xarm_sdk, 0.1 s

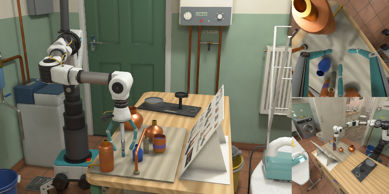R 437 -740 863, 1 0 -100, -17 99 0, 64, tips 0 -39 199, 33 19 199, -33 19 199. Base. Camera 625 -1944 1522, -7 94 -33, 100 7 -1
arm.set_servo_cartesian([437.5, -740.3, 862.6, 179.9, 0.3, -170.1])
arm.set_gripper_position(312)
arm.move_thumb(0.0, -38.8, 199.2)
arm.move_index(33.1, 19.3, 199.2)
arm.move_middle(-33.1, 19.3, 199.2)
base.move(0.0, 0.0, 0.0)

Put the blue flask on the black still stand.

arm.set_servo_cartesian([437.0, -740.3, 862.9, 180.0, 0.4, -170.1])
arm.set_gripper_position(314)
arm.move_thumb(0.0, -39.0, 199.2)
arm.move_index(33.4, 19.5, 199.2)
arm.move_middle(-33.4, 19.5, 199.2)
base.move(0.0, 0.2, 0.0)
